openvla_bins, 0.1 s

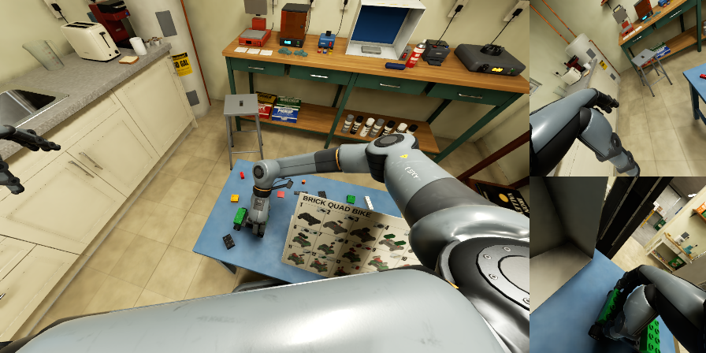R -8 177 688, 1 57 82, -28 79 -54, 57, tips 17 9 124, 27 83 125, 6 83 124, -14 42 56. L -516 -25 393, 0 57 82, 12 81 -57, 96, tips 17 13 122, 29 -106 123, 6 -107 125, -18 -107 121. Base. Head -7 55. Camera 719, 0 -58 -82

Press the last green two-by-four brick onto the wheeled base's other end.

128 129 129 128 128 128 114 128 128 128 128 128 128 128 128 128 128 128 128 128 128 128 128 128 128 255 128 128 128 128 128 128 128 128 128 128 128 128 128 128 128 128 128
